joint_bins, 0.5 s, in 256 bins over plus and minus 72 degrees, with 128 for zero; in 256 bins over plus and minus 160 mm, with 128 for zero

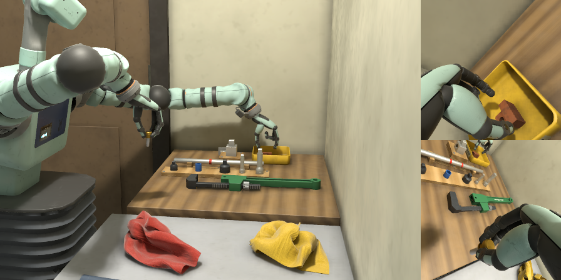R joints 113 55 -74 135 -131 84 -128, 384 -6 196, 0 0 -100, 81 58 0, 7, tips 13 30 104, 20 48 105, 5 49 105. L joints 63 60 -32 53 86 -69 21, 682 471 55, -1 0 -100, -100 -4 1, 28, tips 13 -11 105, 13 -67 106, 5 -36 56. Torso joints 186. Base. Camera 730 -1292 496, -13 96 -23, 99 14 0

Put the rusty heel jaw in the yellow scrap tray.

128 128 128 128 128 128 128 0 128 128 128 128 128 128 128 128 128 128 129 128 129 129 127 129 92 128 128 128 128 128 128 128 128 131 128 128 128 128
